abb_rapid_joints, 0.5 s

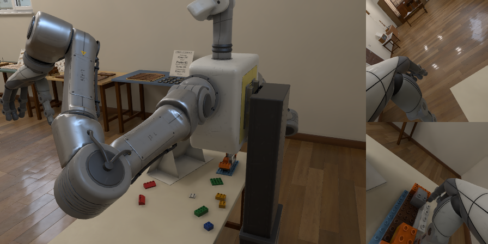R joints -37 34 4 100 -4 -67 101, 170 -663 87, 1 0 -100, -5 -100 0, 59, tips 10 0 134, 16 103 136, 7 47 80, -11 44 71. L joints -3 83 48 139 93 -99 44, 402 449 667, 0 0 -100, -100 0 0, 104, tips 9 10 133, 25 -112 135, 6 -113 135, -11 -113 131. Torso joints 905. Base. Camera -241 974 917, 38 -86 -34, -92 -40 -2
T_ROB_R: MoveAbsJ [-36.8,34.4,3.7,100.1,-3.9,-66.6,101.3], vmax, fine, tool0;
T_ROB_R: g_MoveTo 58.7;
T_ROB_R: Set_thumb [10.3,-0.2,133.6];
T_ROB_R: Set_index [16.4,102.8,135.6];
T_ROB_R: Set_middle [6.9,46.6,79.9];
T_ROB_R: Set_ring [-10.7,43.6,71.4];
T_ROB_L: MoveAbsJ [-3.0,82.8,47.9,139.4,92.7,-98.7,44.0], vmax, fine, tool0;
T_ROB_L: g_MoveTo 103.7;
T_ROB_L: Set_thumb [8.8,10.0,133.1];
T_ROB_L: Set_index [24.9,-112.4,134.9];
T_ROB_L: Set_middle [6.5,-112.6,135.3];
T_ROB_L: Set_ring [-11.3,-113.2,131.3];
Set_torso [904.8];
Set_base [0.0,0.0,0.0];

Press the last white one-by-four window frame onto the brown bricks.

T_ROB_R: MoveAbsJ [-44.0,42.3,8.5,101.1,5.1,-56.7,93.6], vmax, fine, tool0;
T_ROB_R: g_MoveTo 59.0;
T_ROB_R: Set_thumb [10.8,0.3,133.6];
T_ROB_R: Set_index [16.5,102.5,135.6];
T_ROB_R: Set_middle [6.9,46.6,80.0];
T_ROB_R: Set_ring [-10.7,43.6,71.7];
T_ROB_L: MoveAbsJ [-2.9,82.9,47.8,139.4,92.7,-98.7,44.1], vmax, fine, tool0;
